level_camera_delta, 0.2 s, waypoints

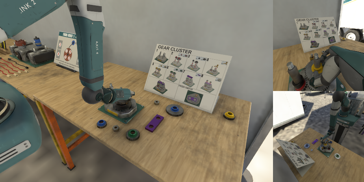R -80 438 642, -12 71 70, 98 -1 18, 26, tips 17 18 106, 16 75 108, 6 44 74. Base. Camera 529, -1 53 85, 100 2 0

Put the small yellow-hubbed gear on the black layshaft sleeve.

R500479500500500500502t499498500i499502499m500500500
